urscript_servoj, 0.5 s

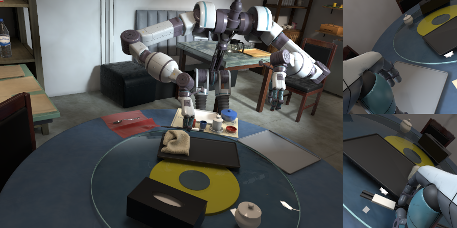R joints 67 70 -69 114 32 -56 65, 649 -366 57, 0 0 -100, 99 -11 0, 0, tips 24 43 133, 28 70 135, 9 55 79. L joints 70 45 -55 128 36 -87 54, 622 99 206, 1 -1 -100, -98 20 -1, 77, tips 21 -9 153, 30 -106 155, 6 -106 155. Torso joints 484. Base. Camera 1977 -734 794, -88 19 -43, 16 98 9
servoj([1.1633, 1.2168, -1.2011, 1.9972, 0.5663, -0.9798, 1.1390]) # right
rq_move(255) # right
set_thumb([0.024, 0.043, 0.133]) # right
set_index([0.028, 0.070, 0.135]) # right
set_middle([0.009, 0.055, 0.079]) # right
servoj([1.2149, 0.7908, -0.9627, 2.2321, 0.6368, -1.5111, 0.9458]) # left
rq_move(90) # left
set_thumb([0.021, -0.009, 0.153]) # left
set_index([0.030, -0.106, 0.155]) # left
set_middle([0.006, -0.106, 0.155]) # left
set_torso([0.484])
set_base([0.000, 0.000, 0.0000])

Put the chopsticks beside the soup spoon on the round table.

servoj([1.1199, 1.3454, -1.2032, 2.0068, 0.6260, -0.8180, 1.0425]) # right
rq_move(254) # right
set_thumb([0.024, 0.046, 0.132]) # right
set_index([0.028, 0.067, 0.134]) # right
servoj([1.2153, 0.7906, -0.9631, 2.2321, 0.6364, -1.5120, 0.9457]) # left
rq_move(89) # left
set_thumb([0.022, -0.008, 0.153]) # left
set_middle([0.006, -0.107, 0.155]) # left
set_base([0.000, 0.000, -0.0001])
